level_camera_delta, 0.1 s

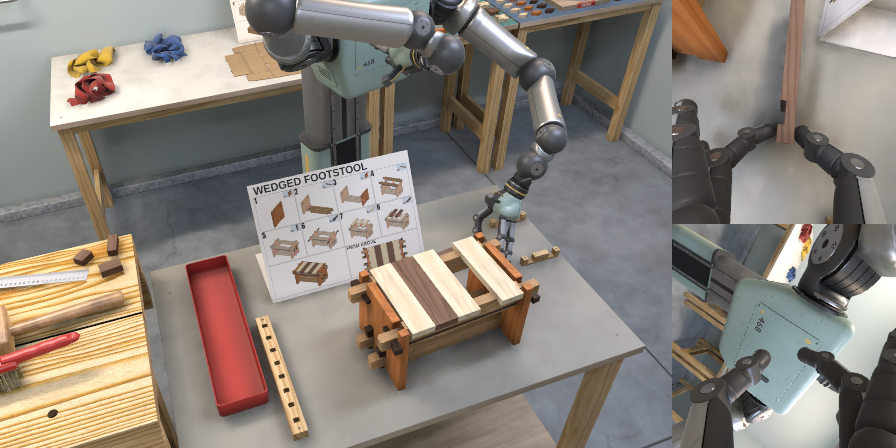R 94 624 1336, -46 35 82, -61 -79 -1, 27, tips 0 -23 145, 23 101 131, 0 21 146, -23 102 129. L 354 1102 1209, -50 81 -30, -49 2 87, 18, tips 0 19 144, 23 -88 140, 0 -17 146, -23 -86 142. Base. Camera 1995, -2 65 76, 100 3 0

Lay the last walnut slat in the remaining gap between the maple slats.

R501500501500500500501t500499499i500503497m500500500r500500500 L502506502488497513509t500505500i500488491m500496500r500489492 B500500500
